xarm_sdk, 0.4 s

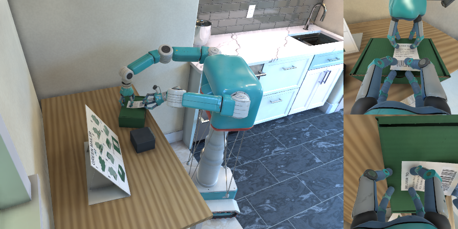R 603 -128 892, 1 1 -100, -61 79 0, 53, tips 0 -32 123, 34 0 123, 0 34 123, -31 0 123. L 488 -104 907, 90 -8 -42, 23 -73 64, 29, tips 0 19 123, 19 0 123, 0 -23 123, -23 0 122. Base. Camera 528 1229 1870, -13 -78 -62, -99 11 7
right.set_servo_cartesian([602.5, -128.1, 891.7, -180.0, 0.6, -142.2])
right.set_gripper_position(356)
right.move_thumb(0.0, -32.2, 123.1)
right.move_index(34.4, 0.0, 123.4)
right.move_middle(0.0, 34.0, 123.3)
right.move_ring(-30.7, 0.0, 123.1)
left.set_servo_cartesian([488.1, -104.3, 906.8, 123.5, -40.0, 61.9])
left.set_gripper_position(194)
left.move_thumb(0.0, 19.5, 123.1)
left.move_index(19.0, 0.0, 122.8)
left.move_middle(0.0, -22.7, 122.6)
left.move_ring(-23.3, 0.0, 121.9)
base.move(0.0, 0.0, 0.0)

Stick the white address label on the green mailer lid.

right.set_servo_cartesian([602.4, -129.0, 882.4, -180.4, 0.1, -142.1])
right.set_gripper_position(387)
right.move_thumb(0.0, -37.2, 124.0)
right.move_index(33.2, 0.0, 123.5)
right.move_middle(0.0, 33.9, 123.4)
right.move_ring(-38.4, 0.0, 124.2)
left.set_servo_cartesian([495.7, -27.0, 919.4, 123.8, -40.0, 61.7])
left.set_gripper_position(179)
left.move_thumb(0.0, 19.2, 122.5)
left.move_index(19.2, 0.0, 122.8)
left.move_middle(0.0, -20.6, 123.4)
left.move_ring(-20.3, 0.0, 121.9)
